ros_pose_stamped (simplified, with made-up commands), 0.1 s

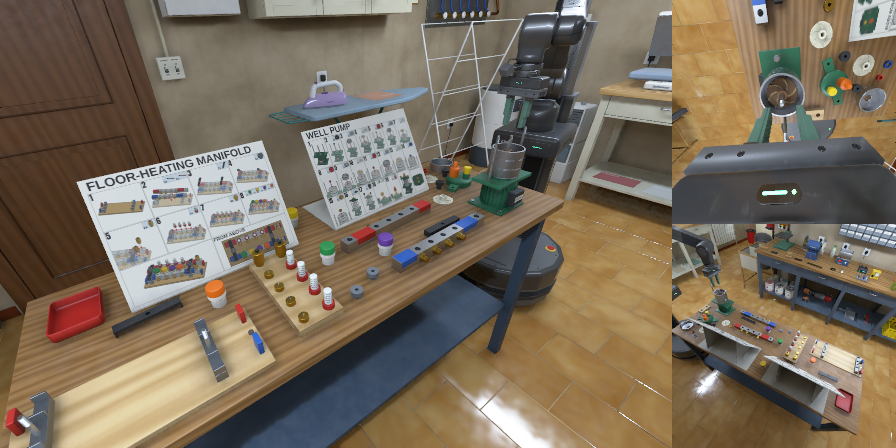R 638 85 1044, 0 0 -100, -19 -98 0, 35. Base. Camera 1655 383 1297, -59 -61 -52, -70 71 -4
pose: {position: {x: 0.6380, y: 0.0846, z: 1.0441}, orientation: {x: 0.996, y: -0.093, z: -0.002, w: 0.001}}
gripper: {position: 0.0347}
base: {forward: 0.0000, left: 0.0000, turn_left: 0.000}

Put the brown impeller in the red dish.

pose: {position: {x: 0.6386, y: 0.0878, z: 1.0092}, orientation: {x: 0.996, y: -0.093, z: -0.001, w: -0.001}}
